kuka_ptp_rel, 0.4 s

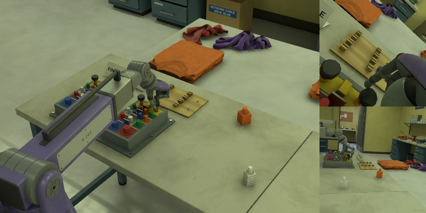R joints -31 91 93 -6 -55 12, 634 355 99, -2 0 -100, 93 37 -2, 12, tips 4 25 122, 26 69 123, 6 36 81, -8 30 75, -18 32 65. Torso joints 652. Base. Camera -58 -935 1115, 39 72 -58, 87 -50 -3

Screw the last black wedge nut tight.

GRIP(0.5)
SET_thumb({thumb_x 7.1, thumb_y 12.3, thumb_z -0.8})
SET_index({index_x -4.9, index_y -12.2, index_z -2.2})
